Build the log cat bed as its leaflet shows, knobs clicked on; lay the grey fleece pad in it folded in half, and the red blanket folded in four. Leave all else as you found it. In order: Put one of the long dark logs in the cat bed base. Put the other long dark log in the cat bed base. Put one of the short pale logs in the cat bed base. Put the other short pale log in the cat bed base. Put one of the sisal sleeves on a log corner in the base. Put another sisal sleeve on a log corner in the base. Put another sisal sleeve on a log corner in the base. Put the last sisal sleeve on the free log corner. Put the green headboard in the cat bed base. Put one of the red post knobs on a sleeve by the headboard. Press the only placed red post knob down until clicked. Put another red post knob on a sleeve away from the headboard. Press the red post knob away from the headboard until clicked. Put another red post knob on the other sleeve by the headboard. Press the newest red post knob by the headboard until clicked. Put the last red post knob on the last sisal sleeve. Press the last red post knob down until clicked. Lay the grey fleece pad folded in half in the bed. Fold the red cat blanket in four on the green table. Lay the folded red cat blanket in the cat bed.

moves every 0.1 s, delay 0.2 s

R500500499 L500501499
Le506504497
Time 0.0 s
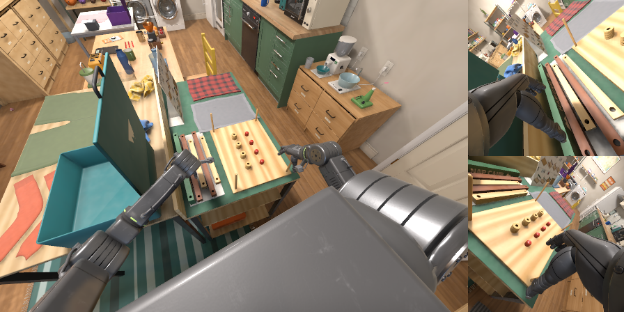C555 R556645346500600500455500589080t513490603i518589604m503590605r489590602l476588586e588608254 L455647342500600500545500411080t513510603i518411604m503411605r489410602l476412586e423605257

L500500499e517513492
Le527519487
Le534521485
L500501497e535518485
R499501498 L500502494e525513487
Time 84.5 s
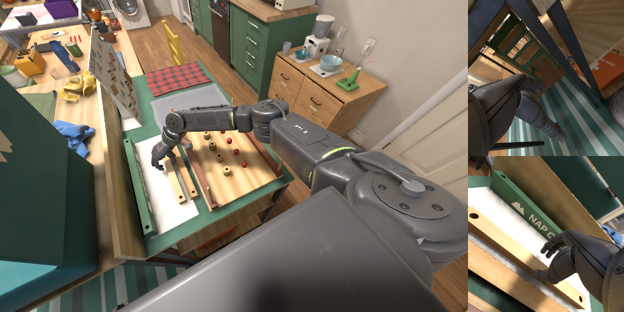C555 R435635338497600498412496453032t513517604i520562606m505561605r491534555l482533550e524574332 L417674218500600500545500411080t513510603i518411604m503410605r489410602l476412586e413573153

hold
hold
hold
R502501500
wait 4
R501502500
R501504500
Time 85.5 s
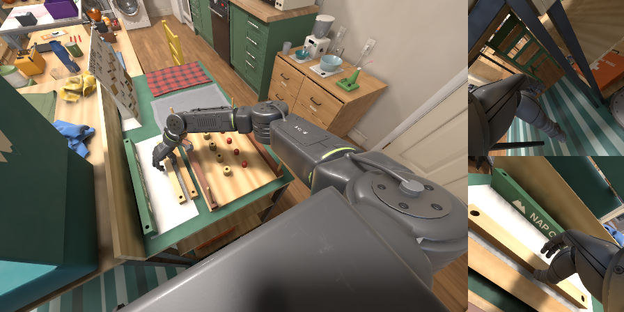C555 R435636338496600498412496453032t513517604i520562606m505561605r491534555l482533550e524575332 L417674218500600500545500411080t513510603i518411604m503410605r489410602l476412586e413573153

R501505500e499498500
R501506500e499498500
R501506500e498498500
R501506500e498499500
R501506500
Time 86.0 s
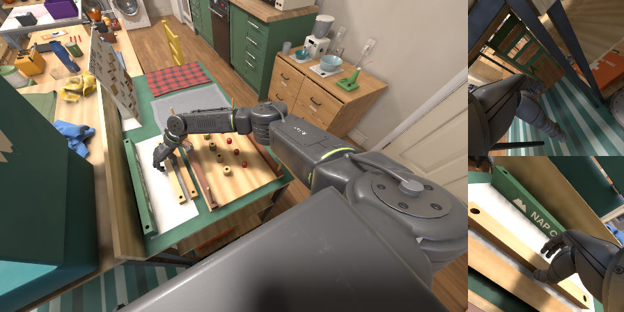C555 R435638338496600498412496453032t513517604i520562606m505561605r491534555l482533550e523575331 L417674218500600500545500411080t513510603i518411604m503410605r489410602l476412586e413573153

R501506500499500500500
R501507500
R501506500
R501505499
hold
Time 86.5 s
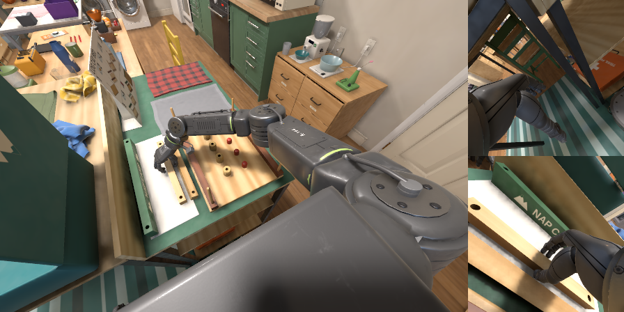C555 R435641338497600497412496453032t513517604i520562606m505561605r491534555l482533550e522576331 L417674218500600500545500411080t513510603i518411604m503410605r489410602l476412586e413574153

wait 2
Rt500502500i499497500m500499500
Rt500505500i499493500m500495500
hold
Rt500505500i500493499m500495500
Rt499500500i500498499m500495500
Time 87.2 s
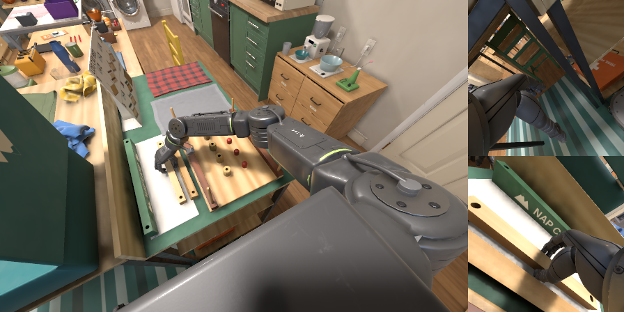C555 R435642338497600497412496453028t513518604i520559606m505560605r491534555l482533550e522577330 L417674218500600500545500411080t513510603i518411604m503410605r489410602l476412586e413574153

Rt500501500i500498500m500499500
Rt501513497i499493498m500496498r500500499
Rt503527491i498487496m500490495r500500497l500500498
Rt504537483i498481493m499484492l501500498
hold
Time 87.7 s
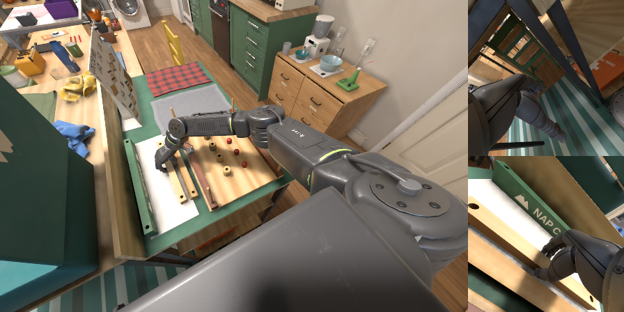C555 R435641338497600497412496453022t513521605i520555606m505555605r491534555l482533550e522577330 L417674218500600500545500411080t513510603i518411604m503410605r489410602l476412586e413574153

Ri497480492m499483492r500500498l501501498
Rr500500498
Rr500500498l500500498
hold
Rr500500498l500500498
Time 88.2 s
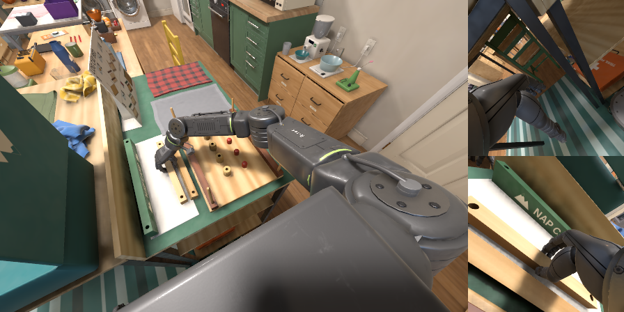C555 R435642338497600497412496453020t513522604i520555605m505555605r492534551l482534546e522577330 L417674218500600500545500411080t513510603i518411604m503410605r489410602l476412586e413573153

R501499500
R501496500
R501492500r500501498l500501499
R501487500
R501483500
R501480500
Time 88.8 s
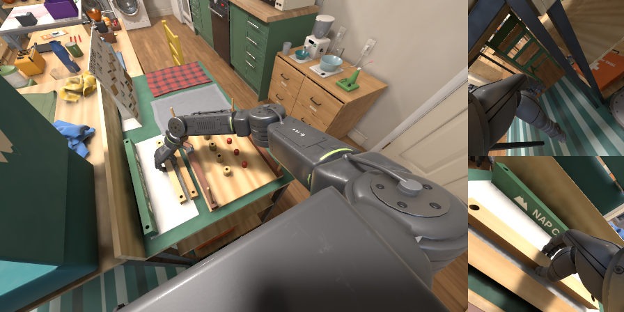C555 R435640338497600497412496453020t513523604i520555605m505555605r492535548l482534544e523577330 L417674218500600500545500411080t513510603i518411604m503410605r489410602l476412586e413573153

R501478500
R501478500
R501476500
R501473500e505482507
R502468500e505479508
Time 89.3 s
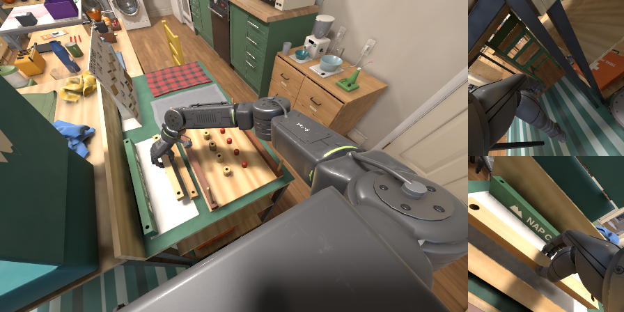C555 R435631338497600498412496453020t513523604i520555605m505555605r492535548l482534544e524572333 L417674218500600500545500411080t513510603i518411604m503410605r489410602l476412586e413573153

R501462499e504473509
R501456499
R502449500
R503446503500501500500
R506447509500503500500
